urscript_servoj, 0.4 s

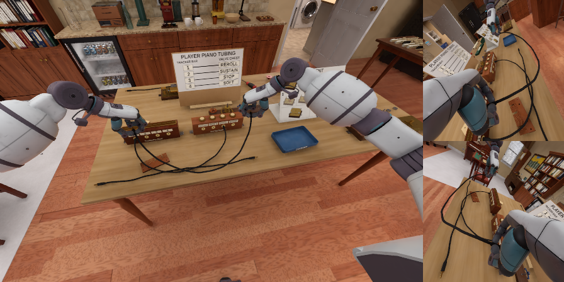R joints 63 54 -45 97 91 -71 -39, 685 -271 1008, 0 0 -100, 36 93 0, 0, tips 24 45 132, 27 70 136, 9 55 79. L joints 63 58 -49 106 87 -65 -27, 651 250 1005, -1 1 -100, -46 89 1, 0, tips 24 -45 133, 27 -69 136, 8 -56 79. Torso joints 531. Base. Head -8 50. Camera 151 -11 1503, 64 -9 -77, -14 -99 0
servoj([1.1035, 0.9497, -0.7930, 1.6980, 1.5809, -1.2443, -0.6832]) # right
rq_move(255) # right
set_thumb([0.024, 0.045, 0.132]) # right
set_index([0.027, 0.070, 0.136]) # right
set_middle([0.009, 0.055, 0.079]) # right
servoj([1.0950, 1.0179, -0.8568, 1.8418, 1.5125, -1.1430, -0.4651]) # left
rq_move(255) # left
set_thumb([0.024, -0.045, 0.133]) # left
set_index([0.027, -0.069, 0.136]) # left
set_middle([0.008, -0.056, 0.079]) # left
set_torso([0.531])
set_base([0.000, 0.000, 0.0000])
set_head([-0.1384, 0.8728])

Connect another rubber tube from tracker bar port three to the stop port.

servoj([1.1308, 0.7767, -0.8573, 1.4406, 1.6012, -1.3516, -1.0260]) # right
rq_move(254) # right
set_thumb([0.027, 0.063, 0.123]) # right
set_index([0.031, 0.052, 0.124]) # right
servoj([1.1166, 0.8253, -0.9197, 1.5896, 1.5555, -1.2342, -0.8107]) # left
set_thumb([0.027, -0.064, 0.123]) # left
set_index([0.031, -0.050, 0.123]) # left
set_base([0.000, 0.000, -0.0001])
